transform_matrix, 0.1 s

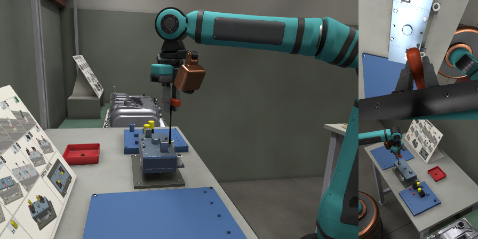R 530 -41 1087, 0 0 -100, -74 -67 0, 17. Camera 450 753 1241, 7 -97 -23, -100 -8 3
matrix: 0.674 -0.739 -0.001 0.530 -0.739 -0.674 0.000 -0.041 -0.001 0.001 -1.000 1.087; gripper: 0.017

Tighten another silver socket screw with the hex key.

matrix: 0.676 -0.737 -0.003 0.530 -0.737 -0.676 0.000 -0.041 -0.002 0.002 -1.000 1.085; gripper: 0.000
